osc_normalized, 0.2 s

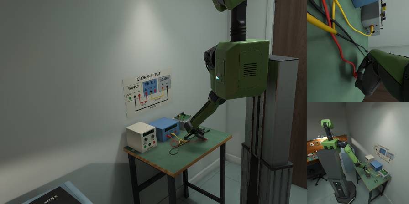R 4 -524 8, -68 10 -73, -15 -99 0, 0, tips 15 42 101, 19 54 106, 7 45 63, -10 43 56. Base. Camera 573 958 801, -13 -95 -29, -98 17 -8

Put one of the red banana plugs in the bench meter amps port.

[0.000, 0.000, 0.000, 0.000, 0.000, 0.000, 1.00, 0.001, -0.005, 0.007, 0.000, 0.000, 0.000, 0.000, 0.000, 0.000, 0.000, 0.000, 0.000, 0.000, 0.000, 0.000]
